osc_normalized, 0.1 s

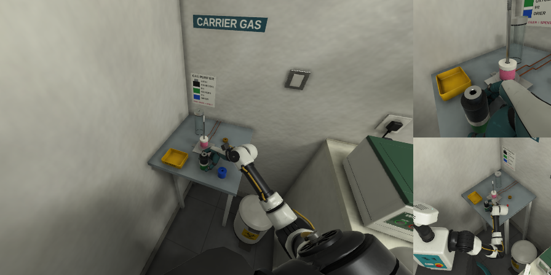R 509 -232 26, 6 69 -72, 100 -8 0, 57, tips 15 10 124, 24 82 125, 6 83 126, -10 41 60, -22 40 54. Base. Head -25 40. Camera 82 -40 618, 67 -32 -67, -42 -91 1

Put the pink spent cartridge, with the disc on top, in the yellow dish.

[-0.001, -0.080, 0.027, 0.000, 0.000, 0.000, -0.21, 0.000, 0.000, 0.000, 0.000, 0.000, 0.000, 0.000, 0.000, 0.000, 0.000, 0.000, 0.000, 0.000, 0.000, 0.000, 0.000, 0.000, 0.000, 0.000, 0.000]
